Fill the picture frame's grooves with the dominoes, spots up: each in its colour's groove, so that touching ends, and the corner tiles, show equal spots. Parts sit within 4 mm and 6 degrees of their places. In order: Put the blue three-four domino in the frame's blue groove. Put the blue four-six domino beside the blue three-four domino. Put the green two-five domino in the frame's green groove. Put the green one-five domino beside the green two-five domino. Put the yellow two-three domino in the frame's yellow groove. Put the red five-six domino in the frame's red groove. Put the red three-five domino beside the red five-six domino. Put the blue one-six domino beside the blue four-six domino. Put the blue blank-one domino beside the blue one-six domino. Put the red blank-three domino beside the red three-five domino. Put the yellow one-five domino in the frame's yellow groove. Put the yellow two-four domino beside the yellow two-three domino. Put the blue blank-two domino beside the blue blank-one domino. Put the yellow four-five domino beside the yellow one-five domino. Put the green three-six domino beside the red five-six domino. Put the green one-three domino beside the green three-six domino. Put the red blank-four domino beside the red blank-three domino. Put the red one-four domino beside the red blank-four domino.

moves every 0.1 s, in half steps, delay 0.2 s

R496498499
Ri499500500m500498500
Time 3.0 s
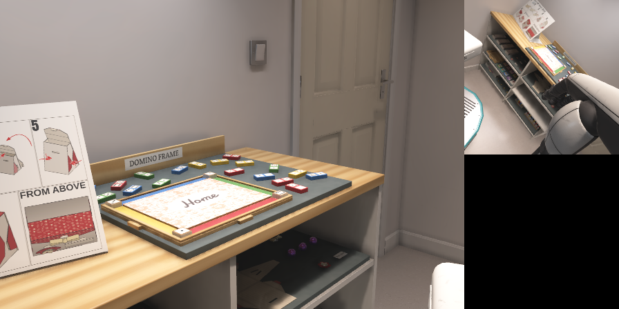C515 R651527416499600499408500540136t521485675i530648677m506649678r482650673l460647646e601438350

Ri497500500m500473498r500485502l500497502
Ri494500500m501437479r501441491l502469509
Ri493500499m502423446r502416458l509424494
Rm503445439r503430424l510414454
Rm502477457r502468434l506445436
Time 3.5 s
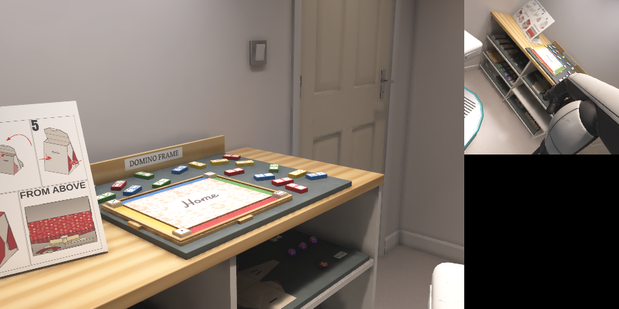C515 R651527416499600499408500540118t521485675i525648677m506600666r483608670l462626654e601438350

Rr501494466l501486451
Rm500498491r501500492l501501482
Ri499501500m500500493r501500497l501502491
R493500506500502500500t500506501i500496500
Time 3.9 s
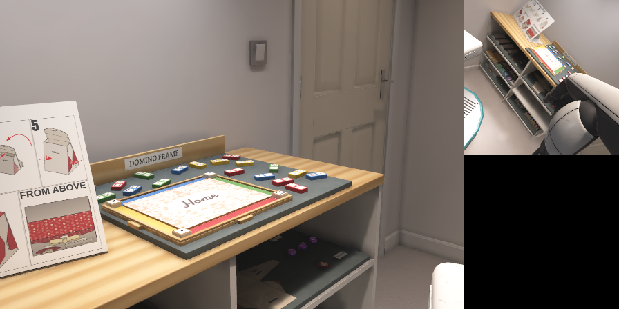C515 R651527416499600499408499540097t521484675i522643678m509562612r485557596l469555591e601438350

R487500517500506500500t500511501i500490500
R475500538500512500500t500513501i500488500
R459500559501520498500t500513500i500489500
R442500577501526498500t500512500i500488500
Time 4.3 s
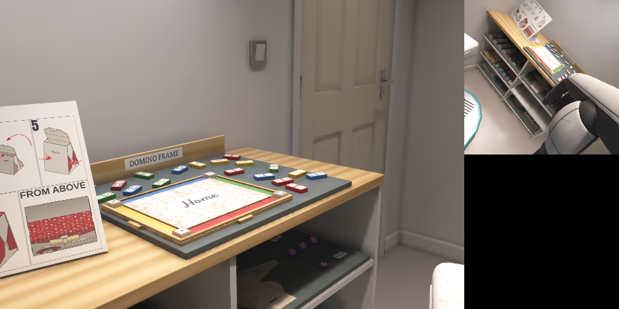C515 R649527418499600499410499543084t522493676i522635678m509562605r486557594l470556585e601438350

R429498589503530499500t500513500i500488500
R418498593504534500500t500513500i500489500
R411498591504534500500t500512500i500488495
R404498586504534500500t500510499i500488489
